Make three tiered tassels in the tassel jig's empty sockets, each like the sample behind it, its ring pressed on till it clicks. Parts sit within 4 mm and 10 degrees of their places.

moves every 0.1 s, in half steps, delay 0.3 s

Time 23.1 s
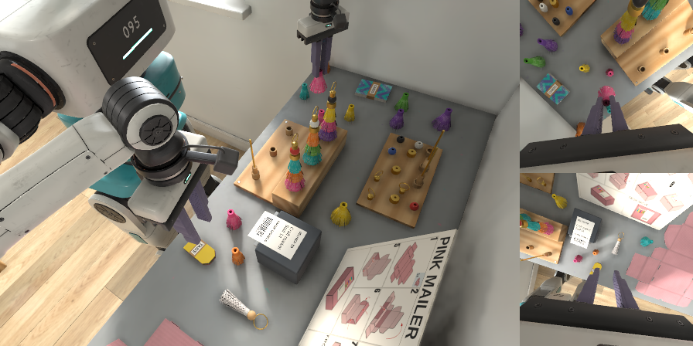C553 R465623316499600500465500406033e405566272 L530651450501600500413501450016e491577514

L444468417499468502500
L443470416499468502500e537478442
L443470416499468502500e536472434
L442472418499468502500
L439472418499466502500
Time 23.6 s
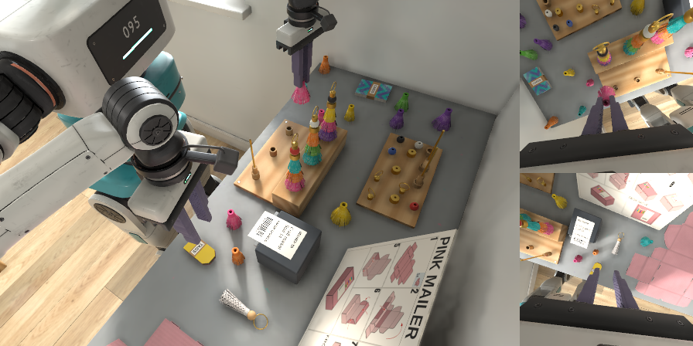C553 R465623316500600500465500406033e405566272 L514641427501600500432501426016e500572501

L438472419499466502500
L438474419499468502500
L436476421499472502500
L435478422499476502500e509470410
L441488433500484500500
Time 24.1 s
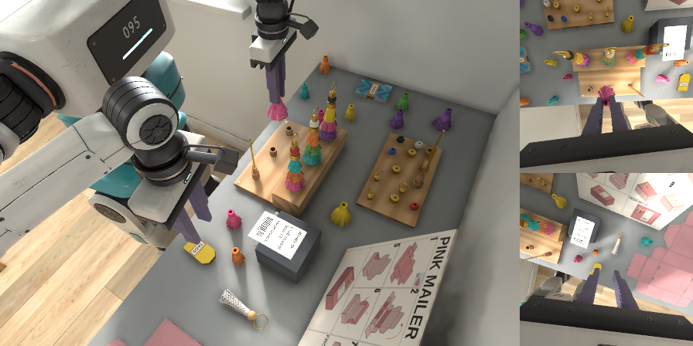C553 R465623316500600500465500406033e405566272 L497633404500600501458501409016e509566478

L454500447
L472518468497498500500
L489536485
L495544496
L498542499
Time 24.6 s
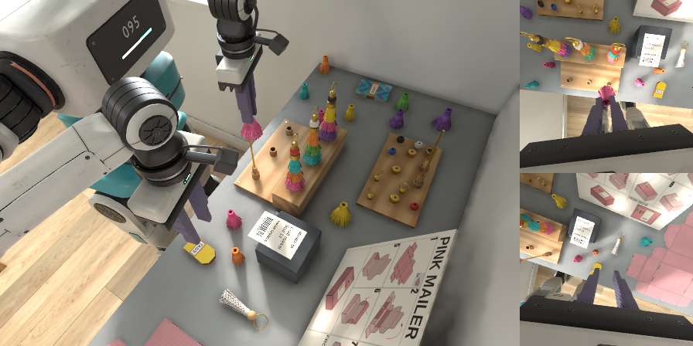C553 R465623316500600500465500406033e405566272 L484632388501600501470501405016e510562458

L500532500
L500518500
L500508500
hold
hold
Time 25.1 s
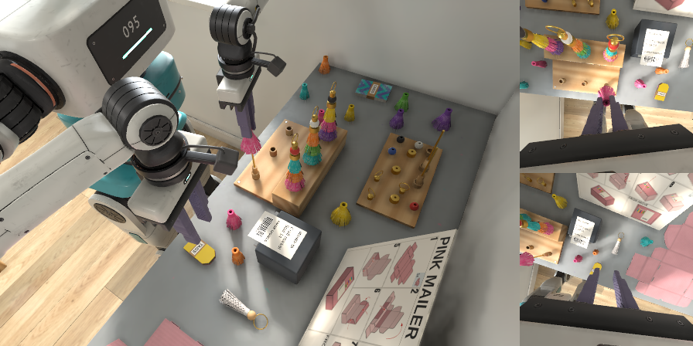C553 R465623316500600500465500406033e405566272 L483641388500600500470500405016e511567457

hold
L502506501
L500512503
L499516502
L500518500
L500528500
